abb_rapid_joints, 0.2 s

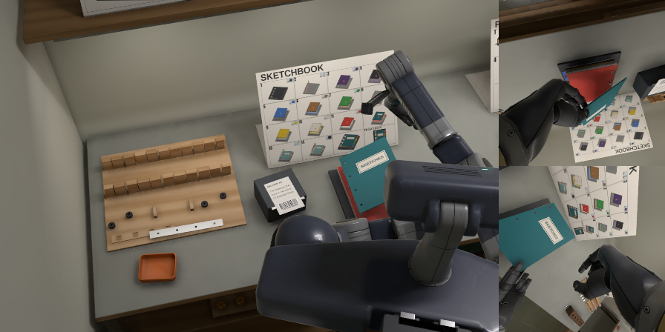R joints -23 90 -44 25 22 -99 -15, 621 18 290, -10 -65 -75, 73 47 -50, 9, tips 15 30 124, 15 64 126, 6 44 74, -10 40 66, -21 39 60. L joints -26 50 -50 60 -16 -112 -68, 517 7 144, 61 80 -1, -13 11 99, 0, tips 17 -41 124, 22 -54 123, 4 -52 123, -10 -40 66, -21 -39 60. Torso joints 601. Base. Camera -494 141 1422, 61 18 -77, 23 -97 -4
T_ROB_R: MoveAbsJ [-23.0,90.0,-43.9,24.9,21.8,-99.2,-14.6], vmax, fine, tool0;
T_ROB_R: g_MoveTo 9.1;
T_ROB_R: Set_thumb [14.9,29.6,124.2];
T_ROB_R: Set_index [15.2,63.6,125.5];
T_ROB_R: Set_middle [6.4,43.8,74.1];
T_ROB_R: Set_ring [-9.6,40.0,66.2];
T_ROB_R: Set_little [-21.3,39.3,59.6];
T_ROB_L: MoveAbsJ [-26.3,49.6,-50.1,59.6,-16.5,-111.7,-67.7], vmax, fine, tool0;
T_ROB_L: g_MoveTo 0.0;
T_ROB_L: Set_thumb [17.5,-41.4,123.7];
T_ROB_L: Set_index [21.5,-54.4,123.0];
T_ROB_L: Set_middle [3.7,-51.9,123.0];
T_ROB_L: Set_ring [-9.9,-40.1,65.7];
T_ROB_L: Set_little [-21.1,-38.7,59.8];
Set_torso [601.2];
Set_base [0.0,0.0,0.0];

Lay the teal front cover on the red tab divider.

T_ROB_R: Set_thumb [14.9,29.9,124.2];
T_ROB_R: Set_index [15.5,63.7,125.7];
T_ROB_R: Set_middle [6.4,43.7,74.1];
T_ROB_R: Set_ring [-9.6,40.0,65.8];
T_ROB_R: Set_little [-21.1,39.3,59.7];
T_ROB_L: MoveAbsJ [-28.4,50.6,-49.8,56.4,-15.9,-111.1,-67.3], vmax, fine, tool0;
T_ROB_L: Set_thumb [19.2,-62.1,114.4];
T_ROB_L: Set_index [20.3,-42.3,117.3];
T_ROB_L: Set_middle [4.3,-42.5,117.3];
T_ROB_L: Set_ring [-10.0,-40.2,65.7];
T_ROB_L: Set_little [-20.8,-38.6,59.9];
Set_base [0.1,-0.1,0.0];
